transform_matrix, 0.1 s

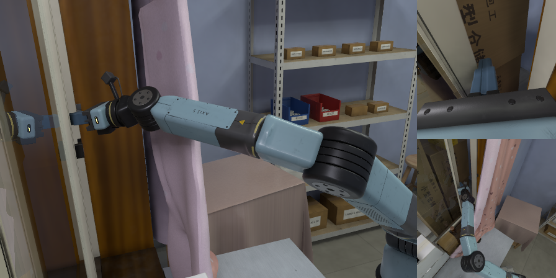R 997 391 1348, 96 25 -14, 25 -97 0, 0. Camera 260 1024 1606, 44 -83 -34, -89 -46 -4
matrix: 0.141 0.251 0.958 0.997 0.036 -0.968 0.248 0.391 0.989 -0.001 -0.145 1.348; gripper: 0.000

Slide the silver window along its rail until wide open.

matrix: 0.210 0.359 0.910 0.955 0.081 -0.933 0.350 0.442 0.974 0.000 -0.225 1.343
